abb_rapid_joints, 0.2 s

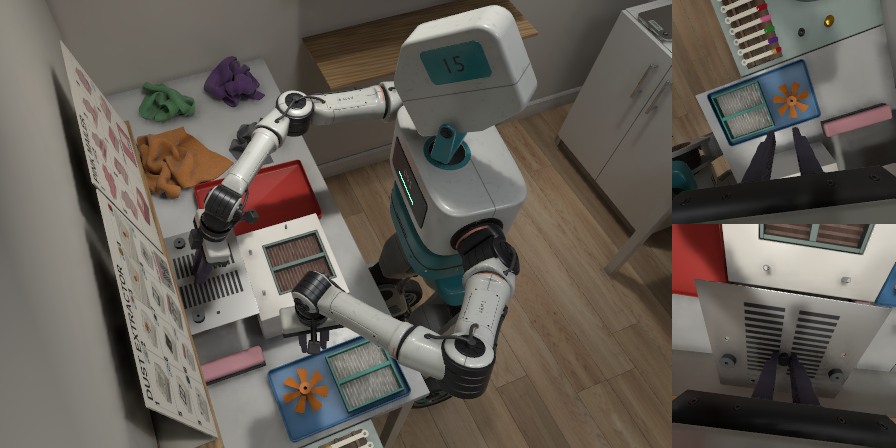R joints 98 1 -94 53 -97 78 -131, 647 8 179, 35 3 -94, -8 100 1, 21. L joints 128 48 -126 109 -68 78 137, 428 244 173, -1 0 -100, 100 -7 -1, 32. Torso joints 338. Base. Camera 541 709 1386, -17 -52 -84, -96 26 3
T_ROB_R: MoveAbsJ [98.4,1.0,-93.5,53.5,-96.6,78.2,-130.9], vmax, fine, tool0;
T_ROB_R: g_MoveTo 20.9;
T_ROB_L: MoveAbsJ [128.5,48.2,-125.7,109.5,-67.9,77.8,137.0], vmax, fine, tool0;
T_ROB_L: g_MoveTo 31.6;
Set_torso [337.7];
Set_base [0.0,0.0,0.0];

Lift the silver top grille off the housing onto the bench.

T_ROB_R: MoveAbsJ [94.9,-0.7,-95.1,49.6,-98.6,74.1,-132.2], vmax, fine, tool0;
T_ROB_R: g_MoveTo 0.0;
